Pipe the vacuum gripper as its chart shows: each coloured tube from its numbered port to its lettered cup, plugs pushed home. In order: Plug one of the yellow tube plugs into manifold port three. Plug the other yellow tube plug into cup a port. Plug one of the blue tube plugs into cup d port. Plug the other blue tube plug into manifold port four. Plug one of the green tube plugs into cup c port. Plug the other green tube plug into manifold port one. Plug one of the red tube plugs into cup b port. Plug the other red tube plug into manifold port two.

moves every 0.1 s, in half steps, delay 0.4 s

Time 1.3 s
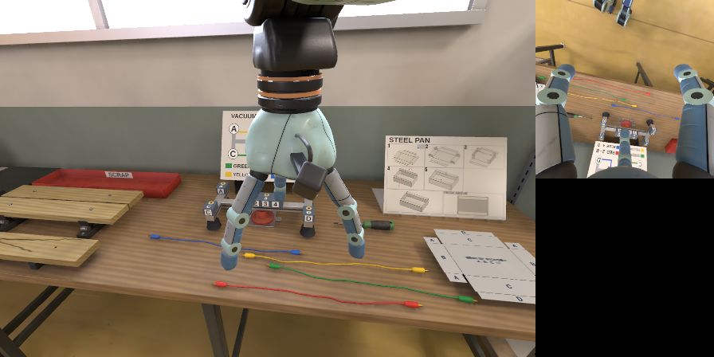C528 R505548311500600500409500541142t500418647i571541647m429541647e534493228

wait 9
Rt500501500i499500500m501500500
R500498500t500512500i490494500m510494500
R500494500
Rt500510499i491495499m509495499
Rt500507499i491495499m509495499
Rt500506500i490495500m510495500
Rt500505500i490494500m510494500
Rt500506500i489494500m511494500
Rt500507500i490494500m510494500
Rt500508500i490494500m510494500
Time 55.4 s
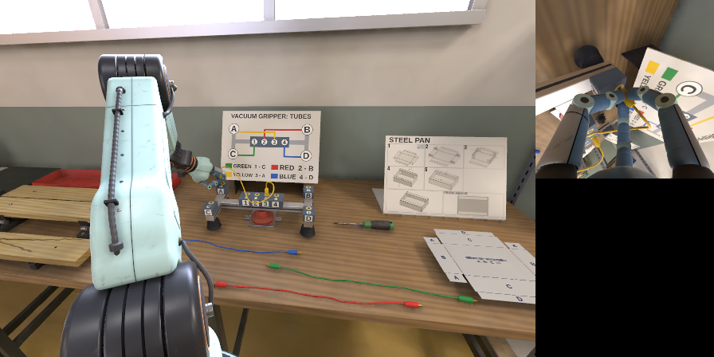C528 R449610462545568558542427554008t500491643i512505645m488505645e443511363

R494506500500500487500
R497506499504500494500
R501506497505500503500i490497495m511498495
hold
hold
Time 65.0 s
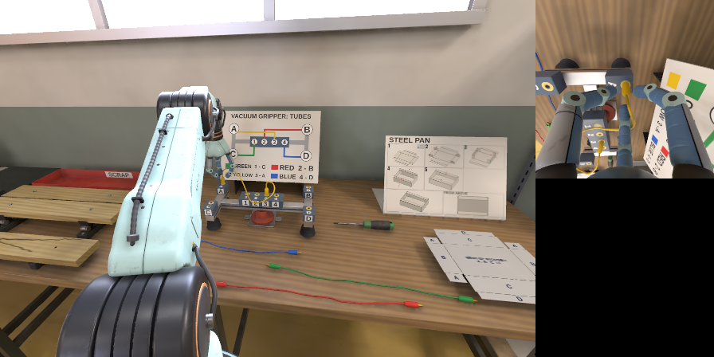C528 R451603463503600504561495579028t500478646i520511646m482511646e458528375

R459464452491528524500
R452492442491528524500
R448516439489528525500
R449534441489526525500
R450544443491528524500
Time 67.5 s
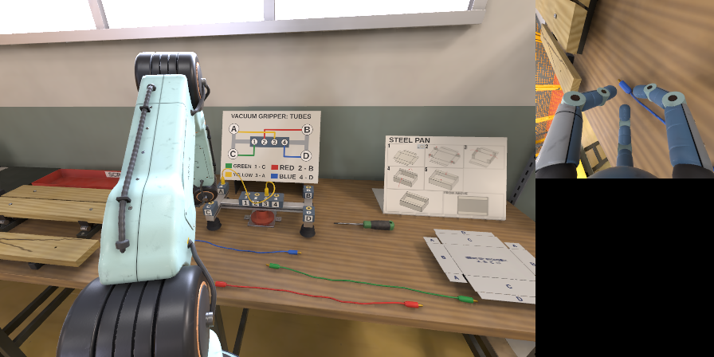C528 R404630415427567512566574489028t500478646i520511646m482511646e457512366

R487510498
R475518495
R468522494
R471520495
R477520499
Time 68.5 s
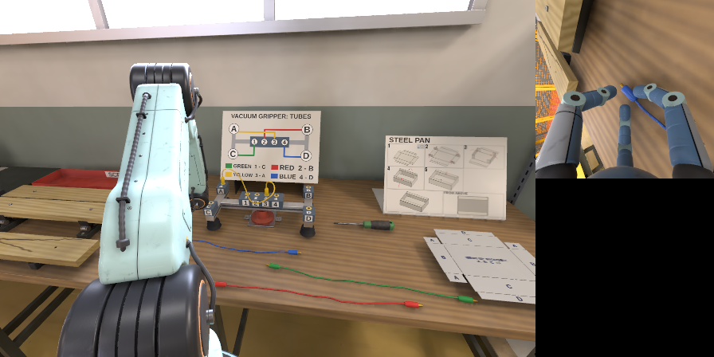C528 R396637415427567512566574489028t500478646i520511646m482511646e451517369

Ri500503502
Ri500504502m498504501
Ri501505502m498504502
hold
Ri501506502m498505502
Ri501507502
Rm497506502
R498504501i502508502
R498500501m497506502
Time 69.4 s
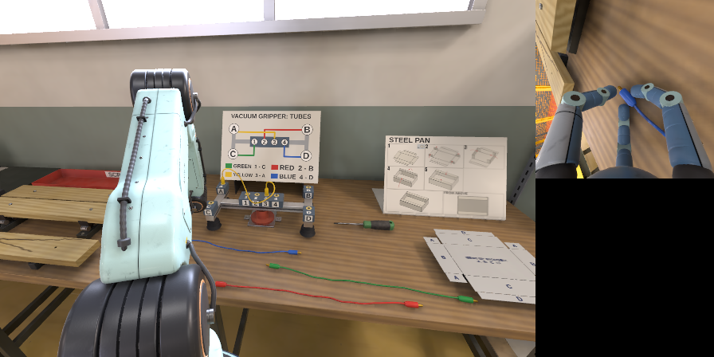C528 R395638415427567513566574489026t500478646i518508646m482509646e450518369

R498498501
R500498500t500504500i496501501m503500501
R502502499i496498500m504497500
R502508499t500504501i495496500m505496500
R502510499t500504500i496497499m504496499
R502508499t500501500i498499499m502499499
Rt500503498i494498497m506498497
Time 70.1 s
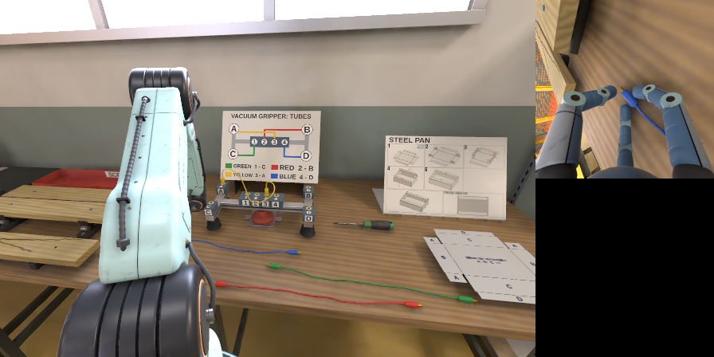C528 R395638415427567513566574489025t500480646i517511647m482512647e451518369

Rt500504497i492498496m508498496
Rt500504498
Rt500503499
hold
hold
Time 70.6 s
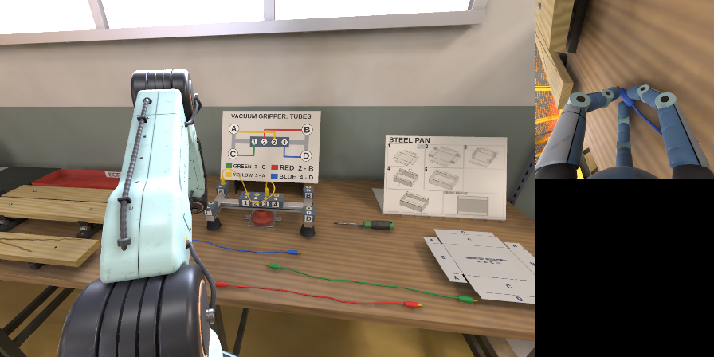C528 R395639415427567512566574489013t500485646i513505646m487505646e451519370

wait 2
R500496500
R500490500
R500486500
R500484500
R500478500
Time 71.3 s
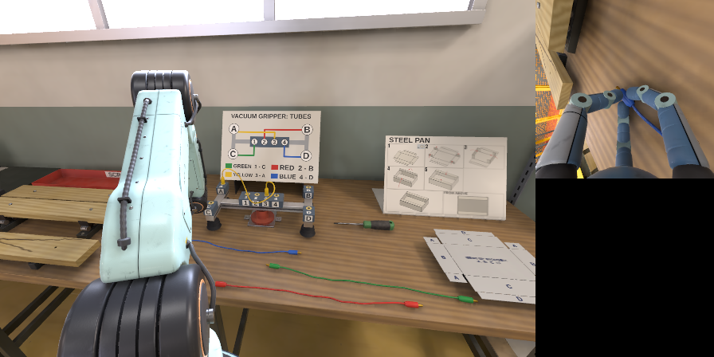C528 R395639415427567512566574489010t500488644i512504645m487505645e451519370

R500474500
R500470500
R500470500
R500480500
R500494500
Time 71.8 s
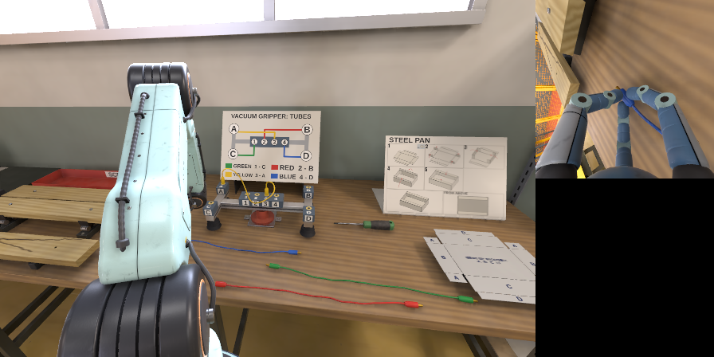C528 R395633415427567513566574489010t500488644i512504645m487505645e451515367

hold
hold
hold
R526488496500498494500t500501500i492498497m508498497
R552474491501496483500i491498497
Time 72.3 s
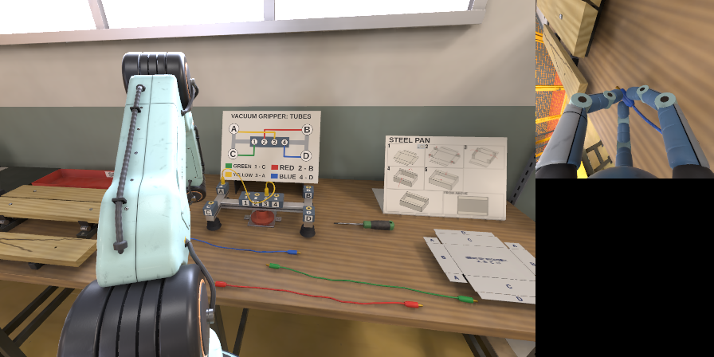C528 R395629415427567512566574489010t500488644i512504645m487505645e452512365

R573464491500496475500
R584462491500494468500
R590464492501494464500
R593466495500494462500
R591468495498492463500
R596468498500492462500
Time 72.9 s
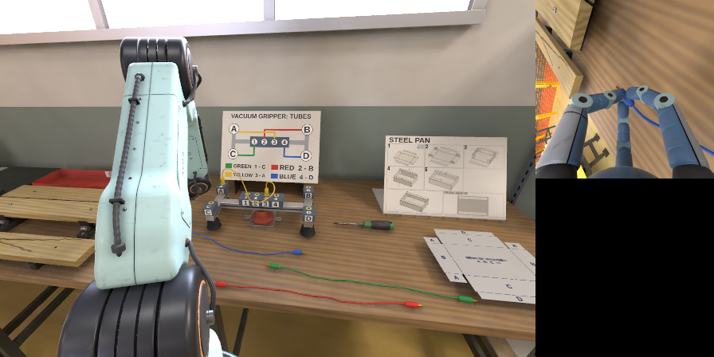C528 R408624413436576511576565491009t500489644i512504646m487505645e457502358

R596470498500494462500
R594474498500494462500
R595474502500494462500
R594476503500494462500
R594476503500494462500
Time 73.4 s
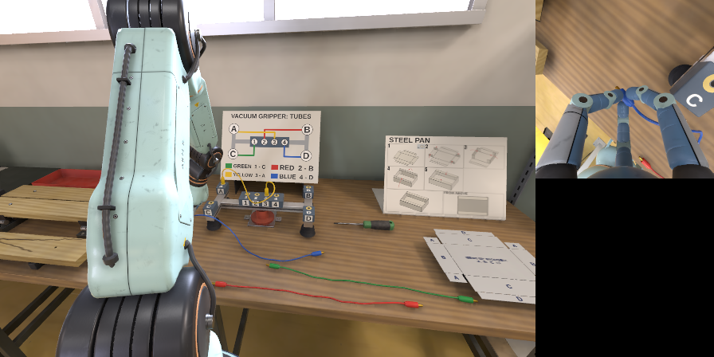C528 R434615412464593509593537497009t500489644i512504646m487504645e462492348

R594478503500494462500
R598478504500492462500
R597480506500492462500
R597482506500494462500
R597484506500494462500
